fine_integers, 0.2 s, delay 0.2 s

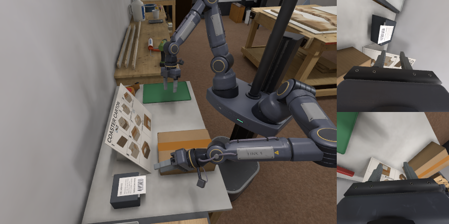R 376 -307 1032, 22 21 -95, -20 97 16, 60. L 708 44 998, 72 -55 -43, 47 -7 88, 40. Base. Camera 873 329 1591, -44 -59 -68, -78 62 -3
37592,-30684,103186,-2633,28743,2752,5994,70782,4397,99818,17163,11139,4333,3983,0,0,0

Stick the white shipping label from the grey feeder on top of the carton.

34884,-25092,104386,-90,29342,89,5994,72079,4602,96503,17004,9434,6658,3483,-2,-1,1
